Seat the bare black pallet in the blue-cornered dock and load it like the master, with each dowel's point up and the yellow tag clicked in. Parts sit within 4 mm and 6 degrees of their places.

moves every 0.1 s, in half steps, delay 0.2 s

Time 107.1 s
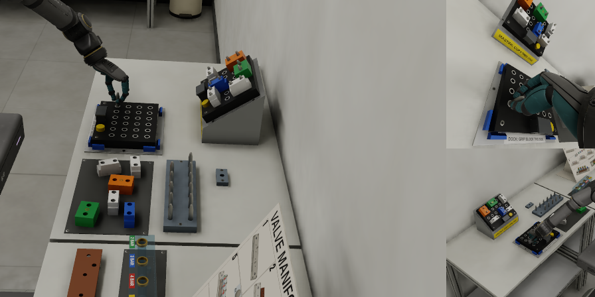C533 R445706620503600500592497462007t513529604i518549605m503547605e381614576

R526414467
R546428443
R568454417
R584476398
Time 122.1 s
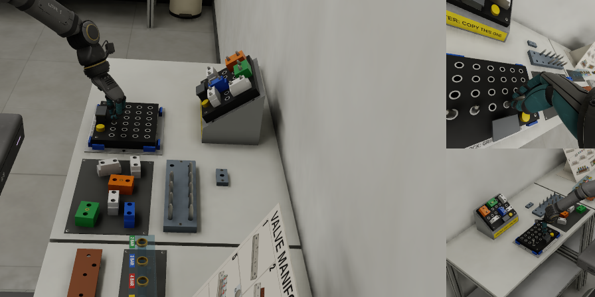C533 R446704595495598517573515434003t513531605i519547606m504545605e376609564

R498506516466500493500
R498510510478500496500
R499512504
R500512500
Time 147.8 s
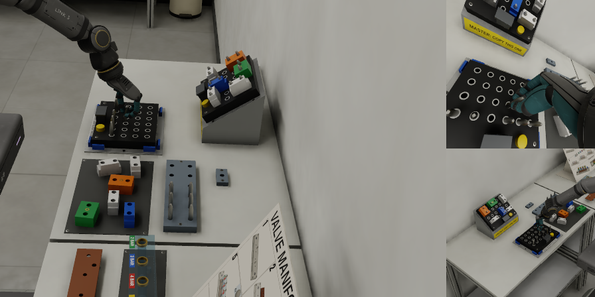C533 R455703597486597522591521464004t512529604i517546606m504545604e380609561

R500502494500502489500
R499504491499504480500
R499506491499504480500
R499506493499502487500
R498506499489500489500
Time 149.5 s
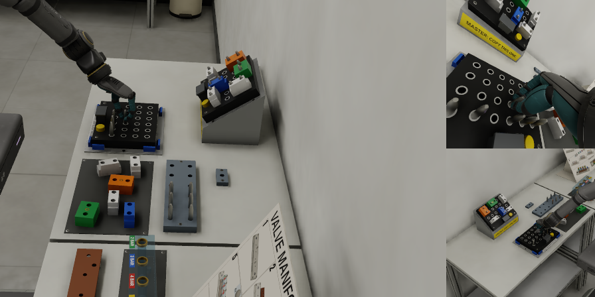C533 R454707598510599500592490462004t512529604i517546606m504545604e379610567

hold
R501498498t501503500i500496499
Rt500501500i500499500
R501496498t500499500i500501500m500501500
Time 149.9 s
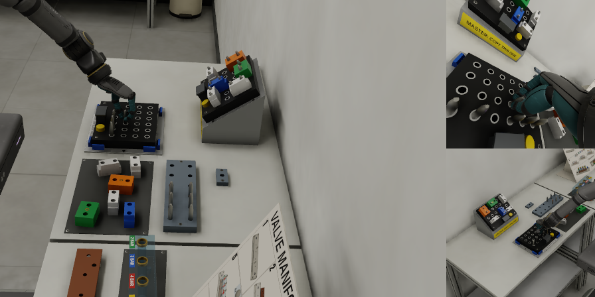C533 R454707598510599500592491462004t512529604i517546606m504545604e379610568

R501492498t500498500i500502500m500502500
R501482498t500498499i500502499m500503500
R501468498t500497499i500503499m500504500
R504440495t501496500i500508500m500506501
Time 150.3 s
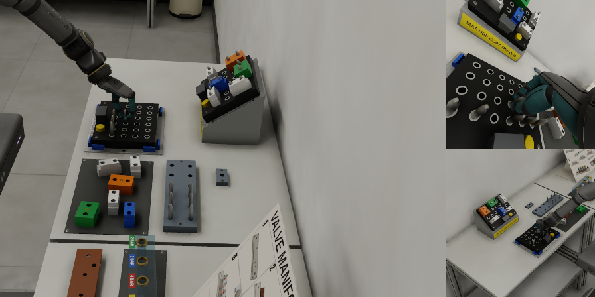C533 R454707598510599500592491462007t512528605i518547606m504546604e379610567

R511418489t501498501i500506500
R529416471
R551428449501500503500t500501500m500502500
R576454423500500504500
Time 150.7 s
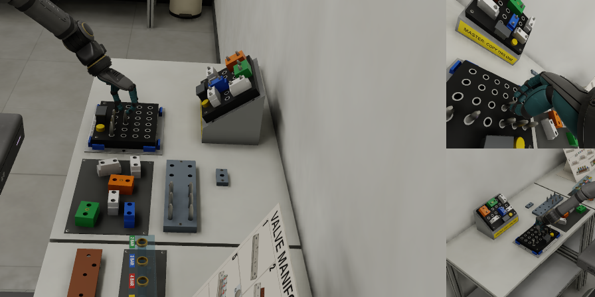C533 R454699597510599500592491462016t512524604i518553606m504552605e376608564

R592476405500500504500
R598490389500500506500
R595496381
R588498372500500504500
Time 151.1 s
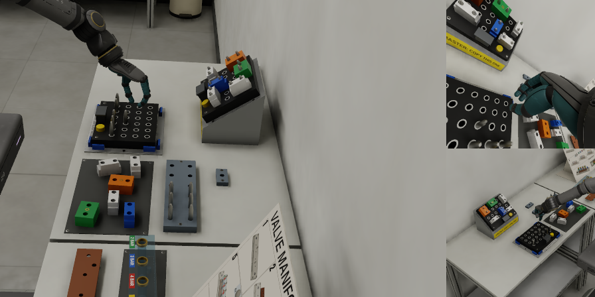C533 R464690588508600500592493462016t512525604i518554606m503554605e375608560

R579498368500500504500
R567498361
R555500356500500504500
R544500352
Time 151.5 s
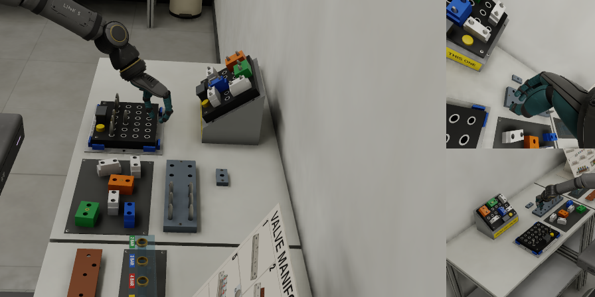C533 R478690569505600500592496462016t512525604i518554606m503554605e382610558

R536500351499500504500
R527510358499500504500
R518522369
R510548399e533520455
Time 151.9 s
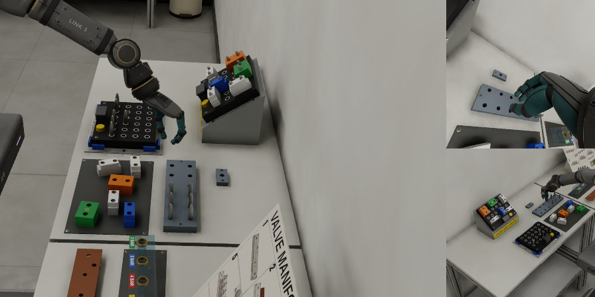C533 R486690547502600500592498462016t512525604i518554606m503554605e388612553

R507568429499500502500
R503580460
R501582481
R501572492
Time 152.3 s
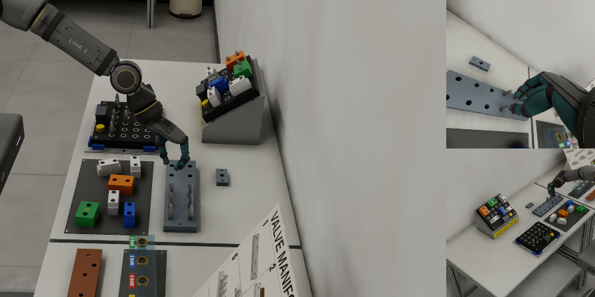C533 R488696529500600500592500462016t512525604i518554606m503554605e393614546

R501558498
R500536500
hold
hold
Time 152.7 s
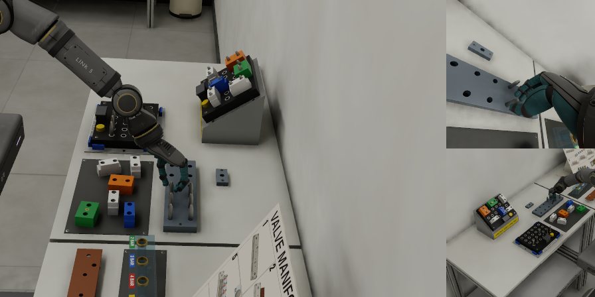C533 R489708527500600500592500462016t512525604i518554606m503554605e399618545

hold
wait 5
Rt500505500i500494500m500495500
R498500499
Rt500505500i500493500m500495500
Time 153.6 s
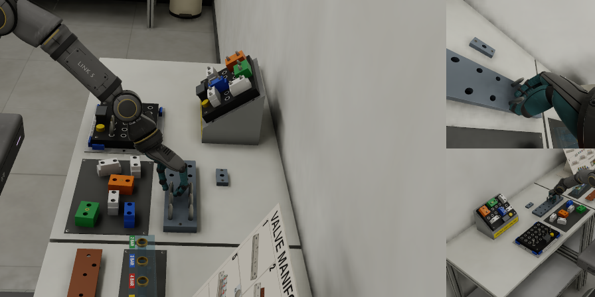C533 R489710527500600500592500462016t512525604i518554606m503554605e400619546

Rt500505500i500493500m500495500
Rt501500500i500496500m500495500
Rt500499500i500499499m500495500
R501500498t501503499i500495498m500500499
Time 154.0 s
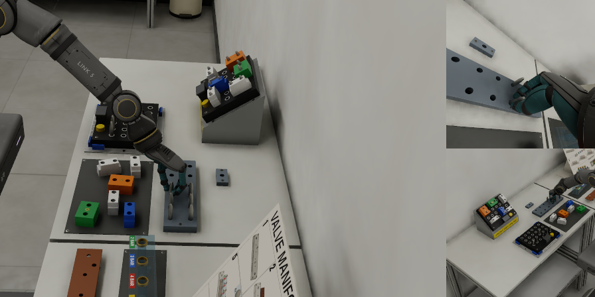C533 R488710527500600500592500462006t512530605i518548607m503548605e399619546

Rt501510497i500494498m500500499
R501492498
R500480500t501509498
R500458506502500501500t502508498i499497499m500499500
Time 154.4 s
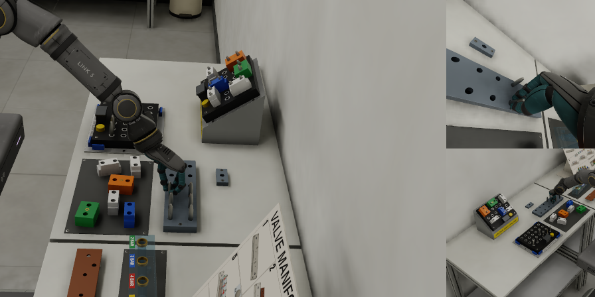C533 R489710527500600500592500462004t512528605i518544606m503545605e400619546

R498438521
R495432550504500501500
R491444587507500505500
R488464620509500506500
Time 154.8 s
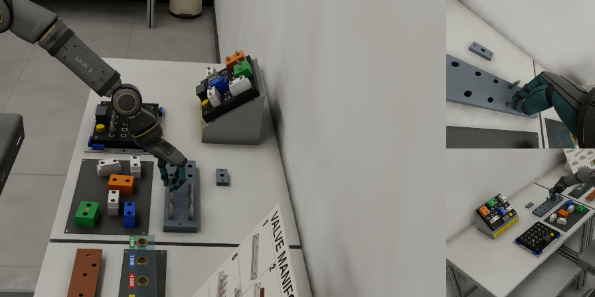C533 R488705528500600500592500462003t511529605i518543606m503546605e397617546

R485482640510500506500
R479492649510500506500
R476498652510500506500
R471500652510500506500t504508498i500498499m500498499
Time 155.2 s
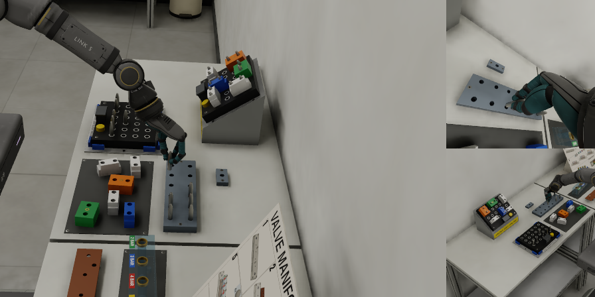C533 R487698544498600504592504462003t511529605i518543606m503546605e393614551

R468500651510500506500
R461498650510500506500
R456498648510500506500
R450498646510498506500
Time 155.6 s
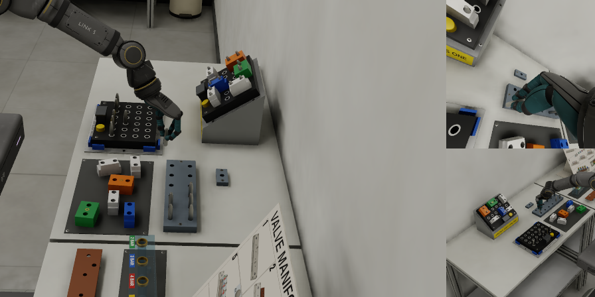C533 R482698568494599509592509462003t512529605i518543606m503545605e391613558

R445498644512498509500
R441500642512500509500
R438500639512500509500
R439504631510500506500
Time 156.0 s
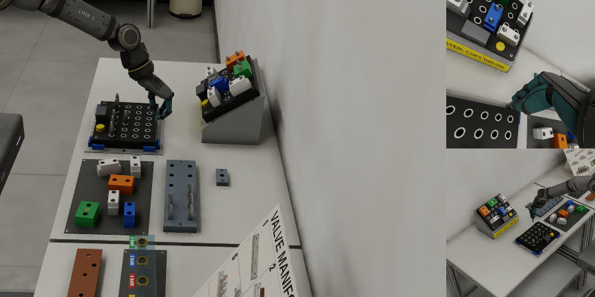C533 R475697591491598515592514463002t513530605i518542606m503545605e389613563

R443512615509500506500t500508498m501497499
R457522586507500505500
R472530553
R486528525
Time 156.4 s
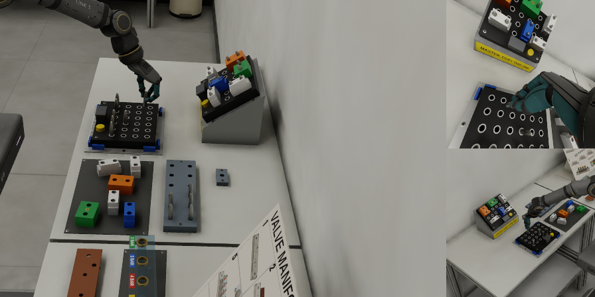C533 R465698613487597520591520464000t514531605i518541605m503546605e388614569

hold
Rt498507498m500497498
hold
R501500498
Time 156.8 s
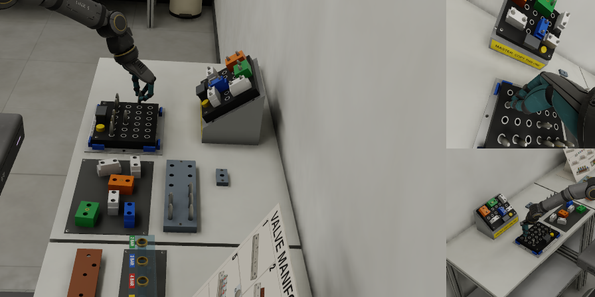C533 R461702619486597522591521464000t514531605i518541605m504546605e388616572

hold
Rt500505498i500501500
Rm500497498
hold
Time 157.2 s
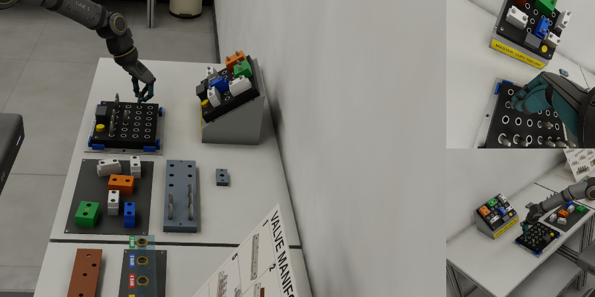C533 R461703620486597522591522464000t512531605i518540605m504547605e388616572

R503498499t500506498
hold
hold
hold
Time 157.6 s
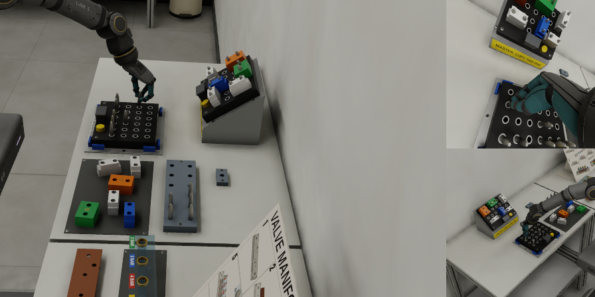C533 R461703620486597522591522464000t512531604i518540605m503547605e389616572

hold
R499500502
R499500504
hold
R497500501
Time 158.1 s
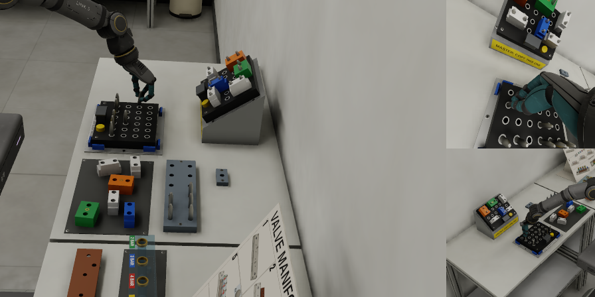C533 R461703620486597522591522464000t512531604i518540605m503547605e389616572

hold
hold
hold
R501502492504502495500
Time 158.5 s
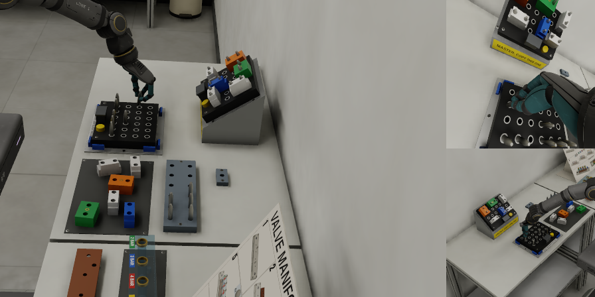C533 R461703620486597522591522464000t512531604i518540605m503547605e389616573

R503506486509502493500
R504506484
R503506486504502495500
R500504496492502493500
R494504504482500486500
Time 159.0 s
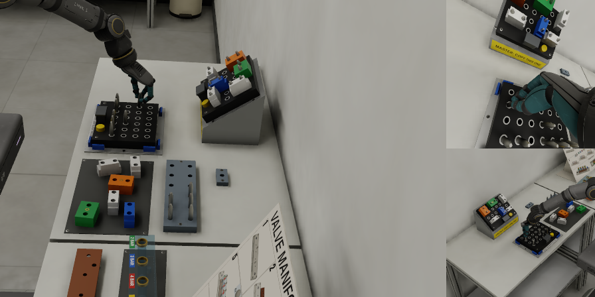C533 R461704619488596525591520464000t512531604i518540605m503547605e388615572

R491502512469500481500
R490502515464500477500
R493504512470500479500
R496510509480500486500
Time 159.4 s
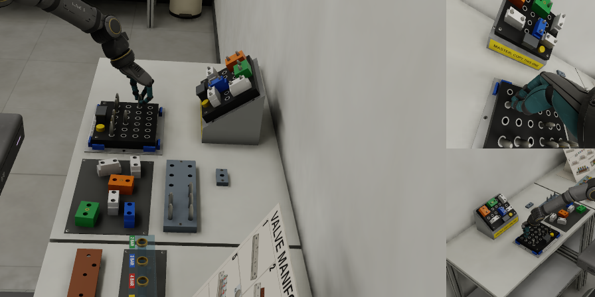C533 R461705619494598518592512463000t512531604i518540605m503548605e386616574

R499512504t500506498m500496498
R500514500t500507498e509508506
R501512498m500496499
hold
